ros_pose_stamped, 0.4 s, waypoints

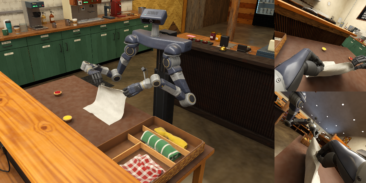R 420 -204 171, 9 66 -75, 10 74 67, 0, tips 14 48 121, 22 52 125, 3 55 125, -13 48 122, -28 50 109. L 421 73 206, 5 -85 -52, -100 -5 0, 0, tips 14 -42 124, 21 -48 125, 2 -48 126, -13 -47 121, -27 -49 109. Base. Camera 1449 1241 964, -63 -64 -44, -71 70 0
right_pose: {position: {x: 0.4196, y: -0.2044, z: 0.1710}, orientation: {x: 0.063, y: 0.932, z: 0.356, w: 0.024}}
right_gripper: {position: 0.0000}
right_thumb: {thumb_x: 0.0144, thumb_y: 0.0479, thumb_z: 0.1211}
right_index: {index_x: 0.0220, index_y: 0.0523, index_z: 0.1250}
right_middle: {middle_x: 0.0031, middle_y: 0.0549, middle_z: 0.1255}
right_ring: {ring_x: -0.0126, ring_y: 0.0484, ring_z: 0.1215}
right_little: {little_x: -0.0278, little_y: 0.0500, little_z: 0.1093}
left_pose: {position: {x: 0.4212, y: 0.0733, z: 0.2064}, orientation: {x: 0.633, y: -0.600, z: 0.355, w: 0.336}}
left_gripper: {position: 0.0000}
left_thumb: {thumb_x: 0.0138, thumb_y: -0.0423, thumb_z: 0.1239}
left_index: {index_x: 0.0205, index_y: -0.0483, index_z: 0.1249}
left_middle: {middle_x: 0.0020, middle_y: -0.0477, middle_z: 0.1258}
left_ring: {ring_x: -0.0128, ring_y: -0.0469, ring_z: 0.1212}
left_little: {little_x: -0.0271, little_y: -0.0493, little_z: 0.1091}
base: {forward: 0.0000, left: 0.0000, turn_left: 0.000}

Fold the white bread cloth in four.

right_pose: {position: {x: 0.3808, y: -0.2042, z: 0.1402}, orientation: {x: 0.056, y: 0.937, z: 0.345, w: 0.021}}
right_thumb: {thumb_x: 0.0182, thumb_y: 0.0655, thumb_z: 0.1122}
right_index: {index_x: 0.0195, index_y: 0.0394, index_z: 0.1189}
right_middle: {middle_x: 0.0043, middle_y: 0.0457, middle_z: 0.1210}
right_ring: {ring_x: -0.0126, ring_y: 0.0483, ring_z: 0.1215}
right_little: {little_x: -0.0277, little_y: 0.0500, little_z: 0.1093}
left_pose: {position: {x: 0.3823, y: 0.0735, z: 0.1762}, orientation: {x: 0.637, y: -0.608, z: 0.345, w: 0.326}}
left_gripper: {position: 0.0003}
left_thumb: {thumb_x: 0.0186, thumb_y: -0.0685, thumb_z: 0.1114}
left_index: {index_x: 0.0193, index_y: -0.0318, index_z: 0.1168}
left_middle: {middle_x: 0.0046, middle_y: -0.0389, middle_z: 0.1213}
left_ring: {ring_x: -0.0127, ring_y: -0.0468, ring_z: 0.1211}
left_little: {little_x: -0.0271, little_y: -0.0492, little_z: 0.1091}
base: {forward: 0.0000, left: -0.0003, turn_left: 0.000}
